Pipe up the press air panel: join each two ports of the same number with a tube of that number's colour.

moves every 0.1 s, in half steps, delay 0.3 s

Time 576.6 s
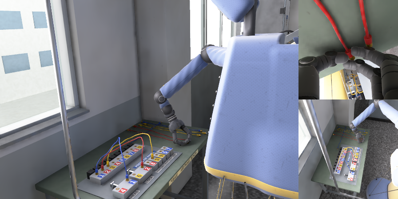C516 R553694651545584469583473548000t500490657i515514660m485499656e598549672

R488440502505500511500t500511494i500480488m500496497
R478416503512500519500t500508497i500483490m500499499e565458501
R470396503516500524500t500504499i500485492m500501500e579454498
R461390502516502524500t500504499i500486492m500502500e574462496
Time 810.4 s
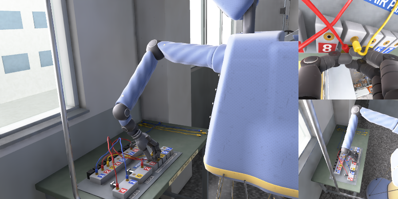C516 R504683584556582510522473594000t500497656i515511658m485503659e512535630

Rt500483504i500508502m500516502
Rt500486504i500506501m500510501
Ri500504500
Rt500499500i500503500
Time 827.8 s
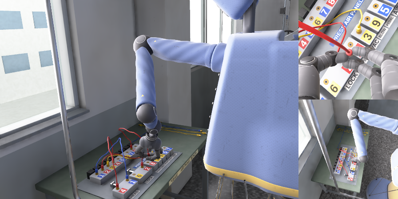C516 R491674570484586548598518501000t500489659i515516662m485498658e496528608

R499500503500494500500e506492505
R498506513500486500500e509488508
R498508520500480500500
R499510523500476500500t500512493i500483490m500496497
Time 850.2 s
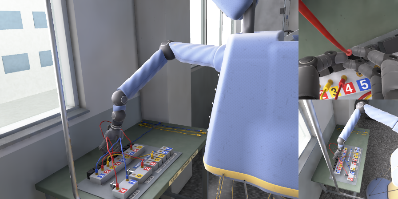C516 R433682599470595510582521553000t500488659i515516662m485499657e532538647

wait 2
R505494496
R505490496
R503484497
R505478496
R518470497507500496500
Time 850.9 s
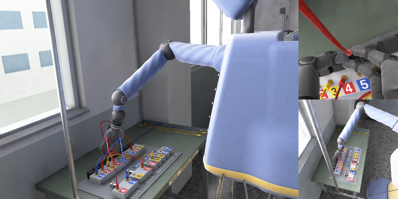C516 R434681599470595510582521553000t500489659i515516662m485498657e532538647

R529468497512500492500
R518478497t500519486i500476486m500490492
R506492498503502497500t500521484i500475484m500488491
Rt500520485i500476485m500489492
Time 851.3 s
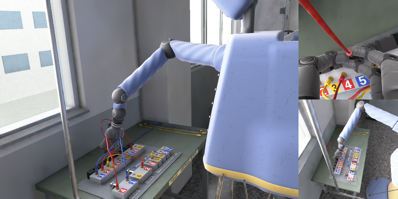C516 R436677599471595513582517554000t500490659i515516662m485498657e531533646

Rt500517488i500478487m500491494
Rt500514490i500481489m500494495
Rt500511493i500484491m500497497
Rt500510494m500497498
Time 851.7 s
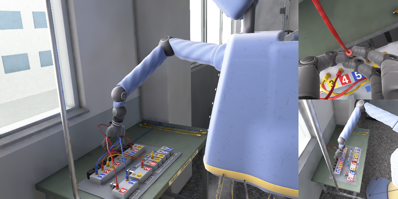C516 R438675600473595515583515554000t500490659i515516662m485498657e530532645

hold
R499496498
R496482499499500498500
R490460503496500495500
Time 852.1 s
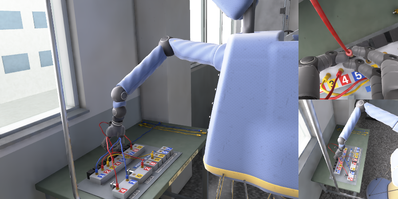C516 R438675600474595515583514554000t500489659i515516662m485499658e530532645

R491430505495498491500e518490511
R495402504495498489500e523476512
R503386503495498491500t500512492i500483490m500495496e523448506
R511374501498498492500t500514491i500481489m500493495e528432504
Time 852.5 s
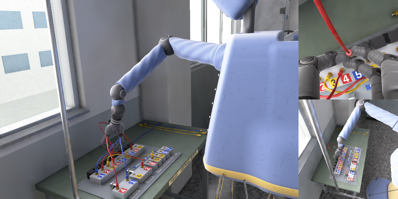C516 R436669600476596514583513554000t500489659i515516662m485499658e532529646

R523374493498496492500t500516489i500479488m500491494e535434506
R534376487498494492500t500518487i500477486m500490493e539432505
R554394473498490492500t500520485i500476484m500488491e544438507
R576414453496486493500t500522484i500475484m500487491e547450509
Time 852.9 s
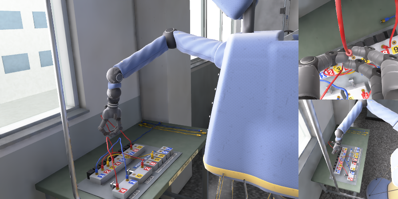C516 R438644601482598510583510555000t500489659i515516662m485499658e539515648

R596444439497484490500m500488491e547466515
R606472431497482490500e538482513
R608490424497480490500e531490513
R610500424497480490500e524494509
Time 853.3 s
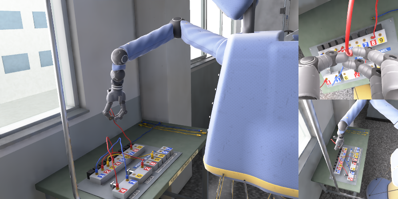C516 R452623594485599507578508562000t500490659i515516662m485498657e550503649

R607514425497480490500e513502507
R601530427497480490500e500514506
R585556436496482489500e480534502
R566580448496484487500e464550499
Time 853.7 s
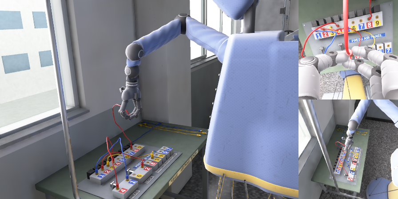C516 R476622579489599504569505573000t500490659i515516662m485498657e555501651

R544598461498484486500t500521485
R527604471498486488500t500520486m500489492
R516606478499490490500t500521485m500488491e453578496
R514604483500492492500e459574496
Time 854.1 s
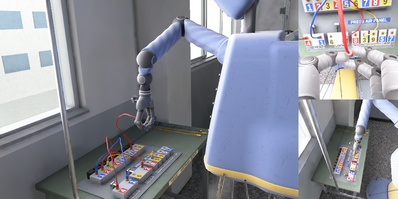C516 R493636567497600501558501581000t500490659i515516662m485498657e546510650

R512586492501500504500e482566503
R510564505503512518500i500474483
R509540514506520525500
R505522517507522529500
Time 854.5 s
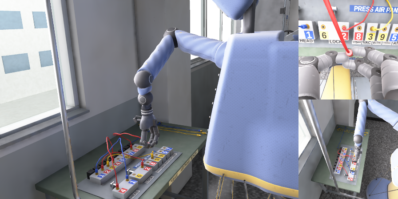C516 R496660563504600500552497585000t500490659i515516662m485498657e536526648

R503514516509522529500
R503514516511520528500
R503514516513520527500
R503514516514520525500e477520488
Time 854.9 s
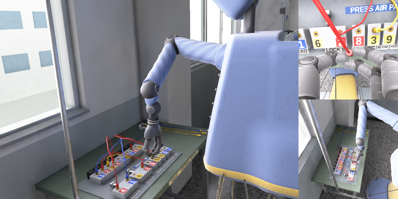C516 R497669567486599505564505577000t500490659i515516662m485498657e541534652

R503512516513520523500
R502508512510516520500
R502504506508510512500
Rt500519487i500475484m500490492
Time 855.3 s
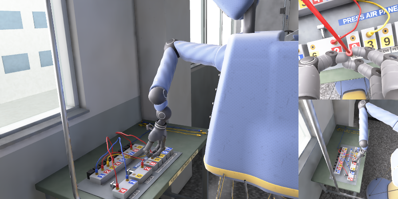C516 R497673571469593517573512567000t500490659i515516662m485498657e536538649

Rt500516489i500478486m500492494
Rt500513492i500481488m500495496
R499498498t500509495i500483491m500497498
R491504505503502503500
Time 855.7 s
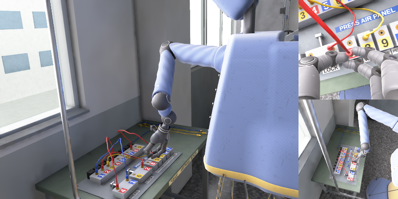C516 R497674573463590523576515563000t500490659i515516662m485498657e532539647

R479512513504502505500
R470518518504504505500
R468522518504504507500
R478522511504502505500
